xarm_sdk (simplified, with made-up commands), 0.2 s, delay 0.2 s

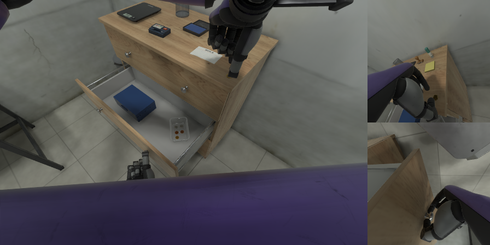R 502 181 482, 96 5 29, 27 26 -93, 10, tips 29 57 195, 30 109 197, 11 79 109, -18 75 98, -39 73 89. L 637 -211 892, 0 0 -100, -98 18 0, 16, tips 29 -52 196, 30 -112 198, 11 -76 130, -17 -70 116, -37 -68 104. Camera 188 -5 1226, 55 -4 -84, -7 -100 0
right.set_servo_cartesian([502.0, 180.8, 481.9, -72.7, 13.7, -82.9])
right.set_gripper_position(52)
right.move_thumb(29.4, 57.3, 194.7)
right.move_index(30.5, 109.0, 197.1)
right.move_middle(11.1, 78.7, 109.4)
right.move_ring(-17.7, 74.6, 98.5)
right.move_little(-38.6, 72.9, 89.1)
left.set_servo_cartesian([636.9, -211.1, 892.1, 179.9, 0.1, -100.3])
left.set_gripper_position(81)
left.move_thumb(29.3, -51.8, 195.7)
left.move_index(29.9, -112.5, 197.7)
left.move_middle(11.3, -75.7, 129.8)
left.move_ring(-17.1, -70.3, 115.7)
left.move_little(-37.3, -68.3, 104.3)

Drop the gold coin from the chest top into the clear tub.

right.set_servo_cartesian([500.6, 181.9, 481.8, -72.9, 13.9, -83.0])
right.set_gripper_position(0)
right.move_thumb(31.4, 73.4, 189.4)
right.move_index(33.0, 92.9, 189.9)
right.move_middle(11.1, 78.7, 109.3)
right.move_ring(-18.2, 75.1, 98.2)
right.move_little(-37.7, 72.5, 89.2)
left.set_servo_cartesian([637.7, -212.6, 857.9, 180.0, 0.0, -100.3])
left.set_gripper_position(83)
left.move_thumb(29.2, -51.8, 196.1)
left.move_index(29.9, -112.3, 197.7)
left.move_middle(11.2, -75.8, 130.1)
left.move_ring(-17.2, -70.6, 116.1)
left.move_little(-36.5, -67.9, 104.0)
